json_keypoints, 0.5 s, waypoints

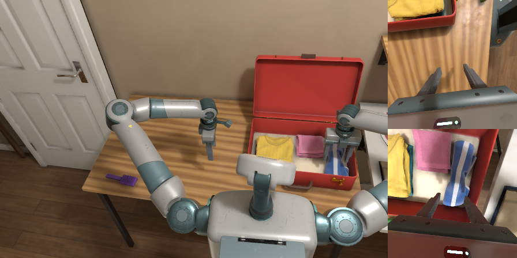R 512 -327 870, 0 0 -100, -8 -100 0, 76. L 494 208 912, 0 0 -100, -100 3 0, 70. Base. Camera -443 27 2050, 67 18 -72, 14 -98 -11
{"right": {"points": [511.7, -327.4, 989.7, 515.9, -279.7, 869.7, 508.2, -375.0, 869.7]}, "left": {"points": [493.5, 207.8, 1032.3, 448.3, 209.7, 912.3, 538.8, 207.1, 912.4]}, "base": [0.0, 0.0, 0.000]}

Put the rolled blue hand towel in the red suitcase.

{"right": {"points": [497.2, -329.6, 910.6, 501.4, -281.9, 790.6, 493.7, -377.3, 790.6]}, "left": {"points": [493.4, 207.7, 1032.4, 448.2, 209.6, 912.4, 538.7, 206.9, 912.4]}}
